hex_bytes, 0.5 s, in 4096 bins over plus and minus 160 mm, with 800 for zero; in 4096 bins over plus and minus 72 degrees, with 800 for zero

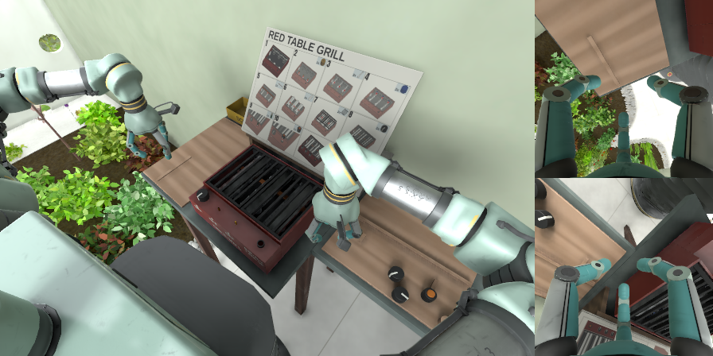R 107 565 304, -1 100 0, -86 -1 51, 43, tips 0 -30 147, 26 15 146, -25 15 147. L -365 536 581, 0 100 0, 78 0 -62, 74, tips 0 45 147, 39 -22 146, -39 -23 146. Base. Camera 676, -5 77 64, 100 7 0

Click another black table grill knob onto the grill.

6FF1A49B57FF8008F6B1C8008008008008008008008008007FD8047FE8008008007AA800800800800800800800800800800800800
